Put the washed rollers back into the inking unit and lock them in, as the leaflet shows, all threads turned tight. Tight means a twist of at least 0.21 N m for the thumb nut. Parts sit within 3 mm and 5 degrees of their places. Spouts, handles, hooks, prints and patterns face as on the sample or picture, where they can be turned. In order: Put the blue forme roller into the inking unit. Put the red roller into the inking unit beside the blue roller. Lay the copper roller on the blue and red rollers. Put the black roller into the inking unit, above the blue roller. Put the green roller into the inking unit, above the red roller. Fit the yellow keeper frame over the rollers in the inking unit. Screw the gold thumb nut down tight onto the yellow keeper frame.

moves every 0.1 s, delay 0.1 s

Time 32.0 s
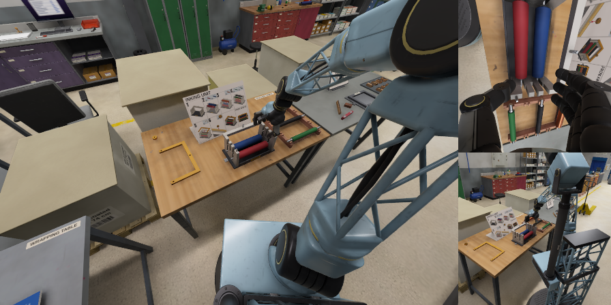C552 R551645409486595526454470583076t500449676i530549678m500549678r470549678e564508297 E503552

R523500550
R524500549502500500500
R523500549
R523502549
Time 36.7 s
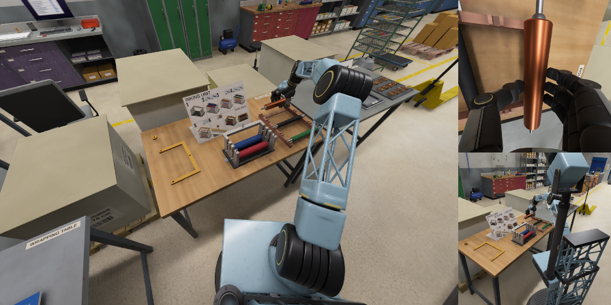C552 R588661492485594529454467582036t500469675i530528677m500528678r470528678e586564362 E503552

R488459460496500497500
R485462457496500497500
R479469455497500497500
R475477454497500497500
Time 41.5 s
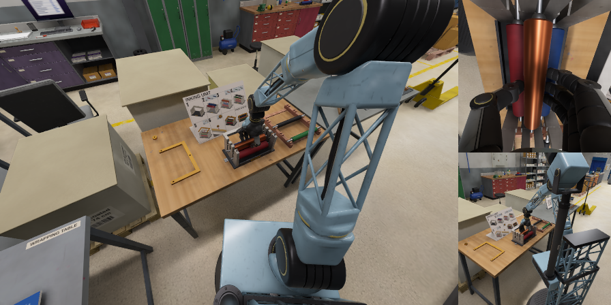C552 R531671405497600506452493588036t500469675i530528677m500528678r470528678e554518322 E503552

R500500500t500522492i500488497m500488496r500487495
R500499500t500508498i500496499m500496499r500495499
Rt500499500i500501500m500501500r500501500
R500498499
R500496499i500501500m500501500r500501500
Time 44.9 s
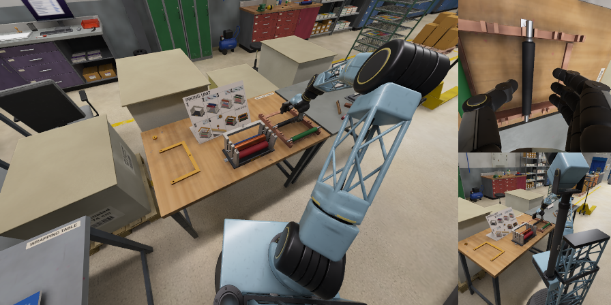C552 R602668461483594530454466582065t500454676i530543678m500543678r470543679e597543342 E503552

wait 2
R508511504t500504500i500497500m500497500r500496500
R515523507t500507500i500493500m500493500r500493500
R516530508t500510499i500490500m500490500r500489499
R511527505t500512499i500489500m500488500r500488499
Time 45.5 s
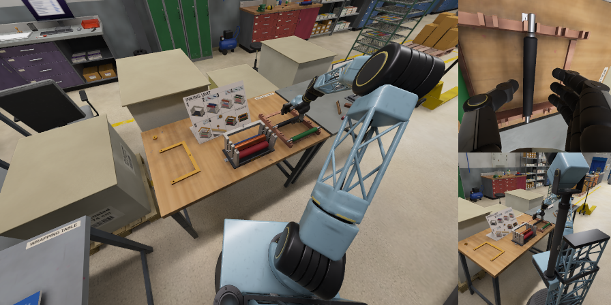C552 R605672463483594530454466582061t500457676i530541678m500541678r470541679e599546344 E503552

R505518502t500512500i500488500m500488500r500488500
R502511501t500512500i500488500m500488500r500488500
Rt500511500i500488500m500488500r500489500
R500501500t500511500i500490500m500489500r500494500
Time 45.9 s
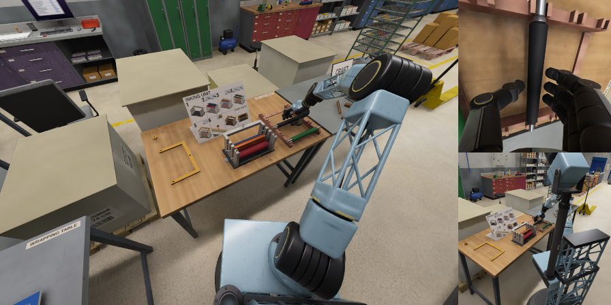C552 R608681464483594530454466582034t500470676i530527678m500527678r470527678e602552347 E503552

Rt500505500i500501500m500500499r500500499
Rt500510496i500495498m500495498r500494498
Rt500521491i500488495m500488495r500488496
Rt500529485i500481493m500482493r500482494
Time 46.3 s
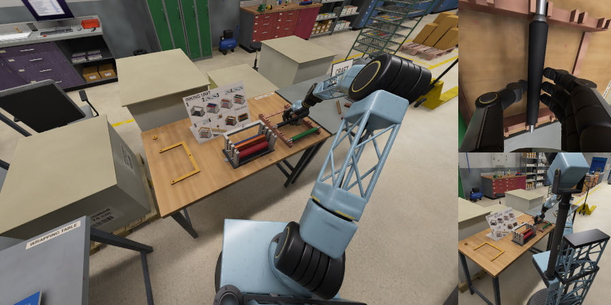C552 R608681464483594530454466582025t500475676i530524679m500524678r470523678e602552348 E503552

R500499500t500528486
R500494499t500528487m500482494r500482494
R500487499t500528487i500482494
R500473499
R498460498
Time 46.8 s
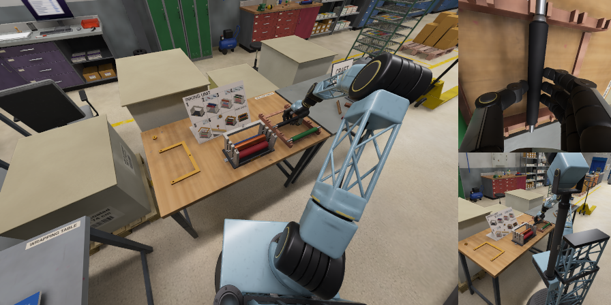C552 R608680464483594530454466582022t500477675i530522678m500522678r470521678e601551347 E503552

R493450494
R487446489500500499500
R481446484
R476450480499500498500
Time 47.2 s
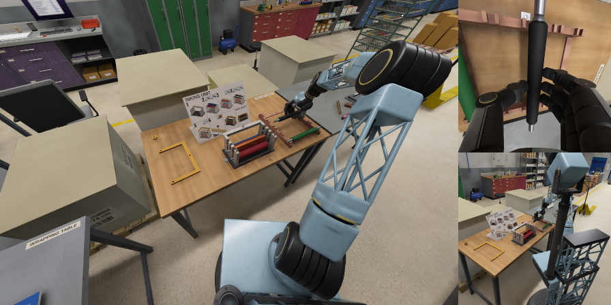C552 R605662462484594530454466582021t500477675i530522678m500521678r470521678e597542340 E503552

R470458477499500498500
R464465475
R459474472500500499500
R456484471499500498500
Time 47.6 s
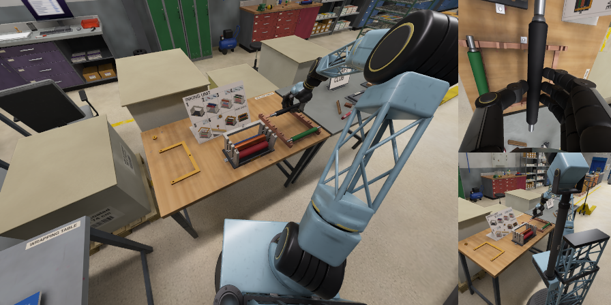C552 R594644453486594530454467582021t500477675i530522678m500521678r470521678e587528328 E503552

R452492470499500498500
R452495470
R453496469499500499500
R453497470499500498500
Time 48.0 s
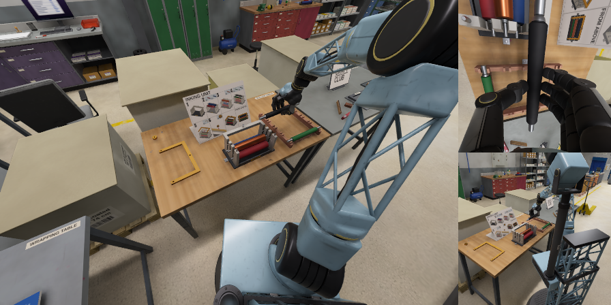C552 R575640441489595530453468582021t500477675i530522678m500521678r470521678e576518318 E503552

R451497471
R452497470499500499500
R453497470499500499500
R453497470499500498500
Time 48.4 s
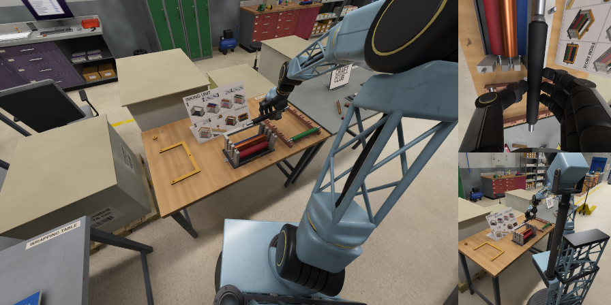C552 R555640428491595529453470583021t500477675i530522678m500521678r470521678e565512309 E503552

R453497470
R455498471500499499500
R464503476500499499500
R473508483
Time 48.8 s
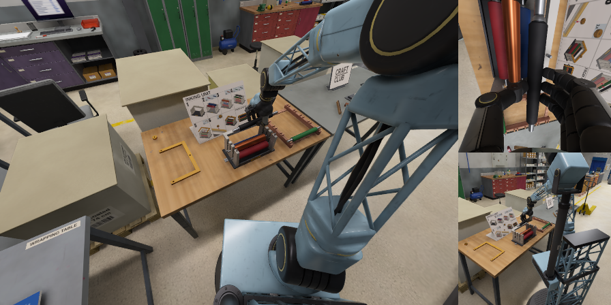C552 R536640416493596529452472583021t500477675i530522678m500521678r470521678e557508300 E503552

R486511491499500500500
R495511496
R500505500
hold
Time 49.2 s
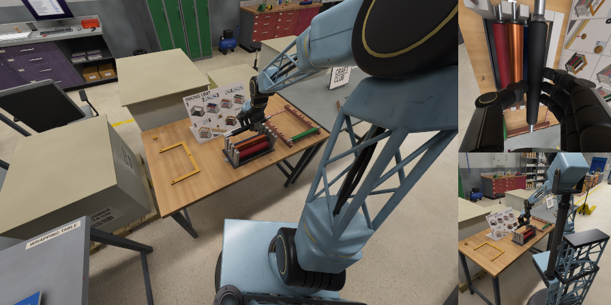C552 R528644411494596528451473583021t500477675i530522678m500521678r470521678e554508300 E503552

hold
hold
hold
R500498499
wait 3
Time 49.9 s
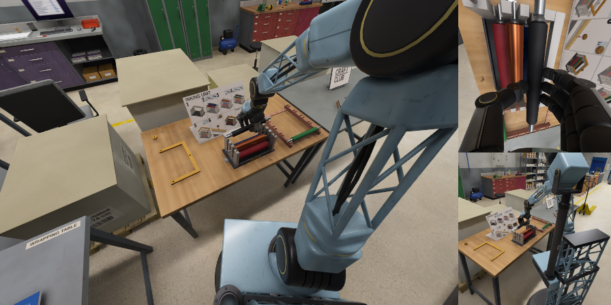C552 R528645411494596528451473583021t500477675i530522678m500521678r470521678e554509301 E503552

R500505500
R500512501501501499500
R500517500
R499517499
R500514499
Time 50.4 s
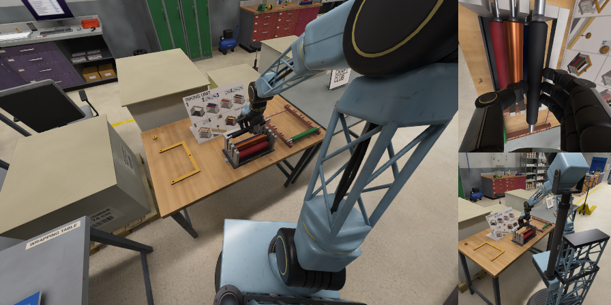C552 R528650411495596529452472583021t500477675i530522678m500521678r470521678e553510303 E503552

R500510500
R498508498
R496507497500500501500
R497507498499500503500
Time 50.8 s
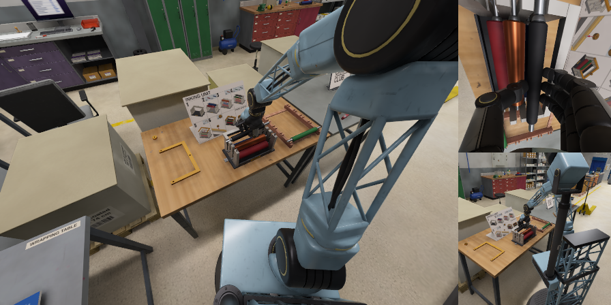C552 R528656411495596529452472583021t500477675i530522678m500521678r470521678e553511307 E503552

R500508499497500505500
R501510500497500505500
R502511500498500504500
R502506500499500503500
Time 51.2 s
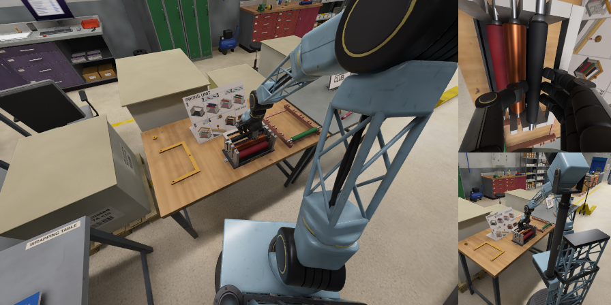C552 R527660411490596526453472584021t500477675i530522678m500521678r470521678e556513311 E503552

hold
hold
hold
R500499500t500515494i500491497m500491497r500492497
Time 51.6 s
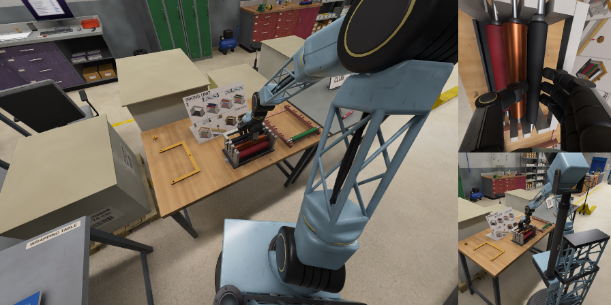C552 R528662411487596525454472584021t500477675i530522678m500521678r470521678e558514313 E503552

R501499500t500501500i500499500m500499500r500499500
R501498499t500499500i500501500m500501500r500501500
R501496498t500499500
R501490497t500497500i500503500m500504500r500504500
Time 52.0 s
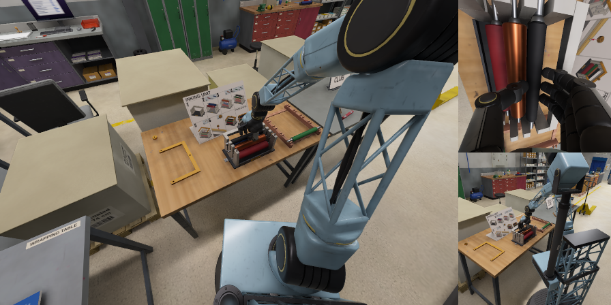C552 R528662411487596525454472584021t500477675i530521678m500521678r470520678e558514313 E503552

R504482495t500493500i500506500m500507500r500507500
R514471493t500490500i500509500m500509500r500510500
R525465493t500488500i500511500m500511500r500512500
R538470497t500487500i500512500m500512500r500512500
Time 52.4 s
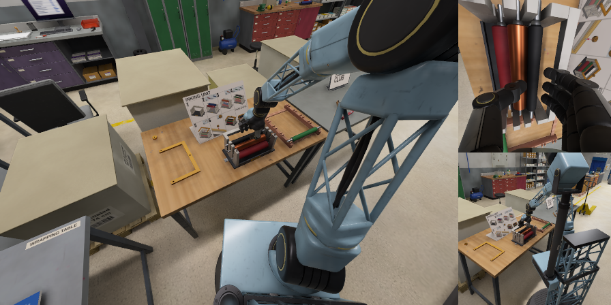C552 R530655409487596525454472584033t500471675i530527678m500527678r470527678e559511307 E503552

R548479502500499500500t500487500i500512500m500512500r500512500
R554490509i500510500m500509500r500509500
R555496512501500501500i500506500
R554500514m500503500
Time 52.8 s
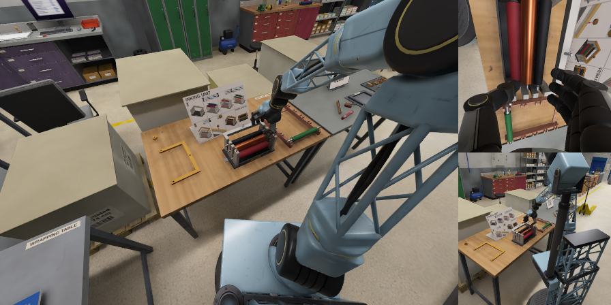C552 R549645410487596526453471584060t500457675i530541678m500541678r470541678e565509299 E503552

R554500515501500501500
R554502515501500500500
R554505514
R553508513501500500500
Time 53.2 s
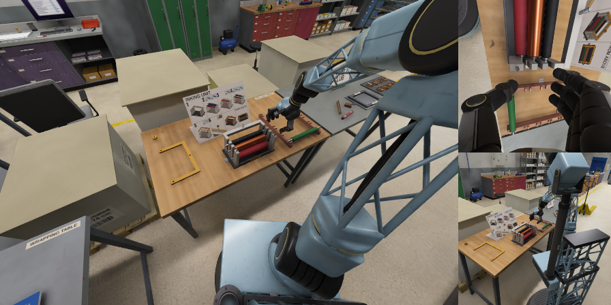C552 R571645416485595527454469583065t500455675i530543678m500543678r470543678e574511303 E503552

R553512513
R553515512501500501500
R552518512502500501500
R551519512
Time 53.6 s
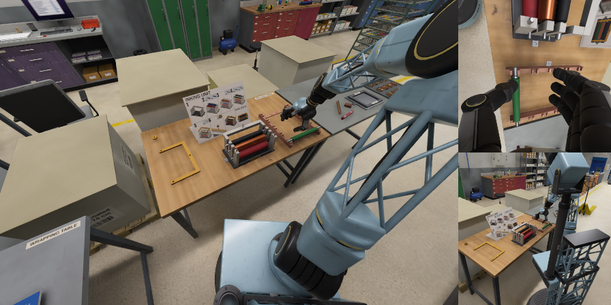C552 R593650422484595527454468583065t500455675i530543678m500543678r470543678e586517310 E503552

R549519511
R543520510501500500500
R536521507
R523522505
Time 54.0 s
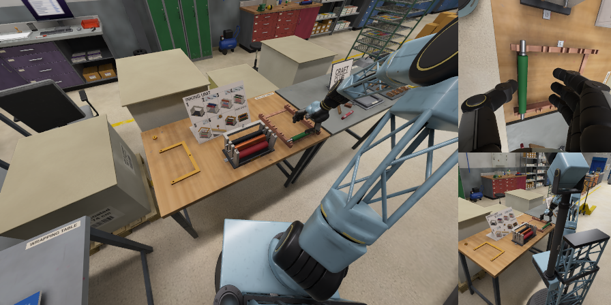C552 R614658427483594529454467582065t500455675i530543678m500543678r470543678e599525316 E503552

R512522503
R503518501
R501513500
hold
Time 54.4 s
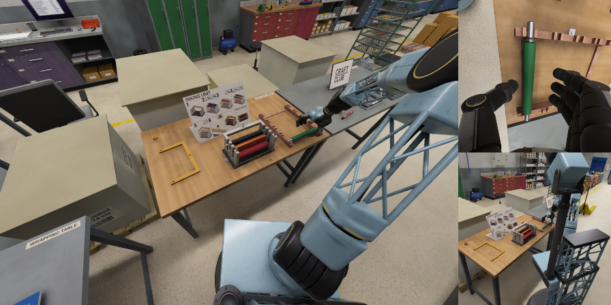C552 R621667428483594529454466582065t500455675i530543678m500543678r470543678e605530320 E503552

R500503500
hold
hold
R499499500
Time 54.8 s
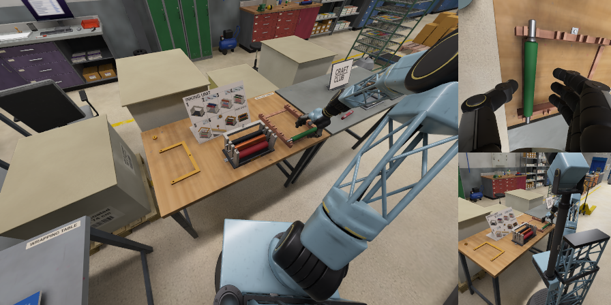C552 R621669428483594529454466582065t500455675i530543678m500543678r470543678e605531321 E503552

hold
hold
hold
R508510505501501500500t500501501i500498500m500498500r500498500
R514520509t500505501i500495500m500495500r500495500
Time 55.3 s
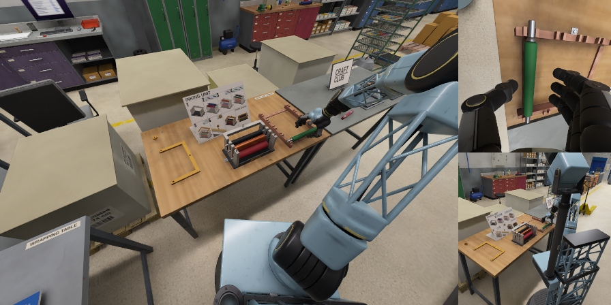C552 R620669428483594529454466582065t500455675i530543678m500543678r470543678e605531321 E503552

R515526509t500508500i500491500m500491500r500491500
R510523507t500511500i500489500m500489500r500489500
R504516503t500512500i500488500m500488500r500488500
R502510501t500512500i500488500m500488500r500488500
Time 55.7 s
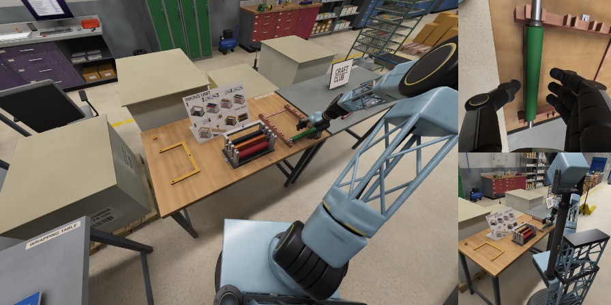C552 R625678432483594530455466582051t500461676i530536678m500536678r470535678e611537326 E503552

Rt500512500i500488500m500488500r500489500
R500501500t500512500i500488500m500488500r500489500
R500500500t500504499i500498499m500498499r500498499
Rt500511496i500495498m500495498r500495498
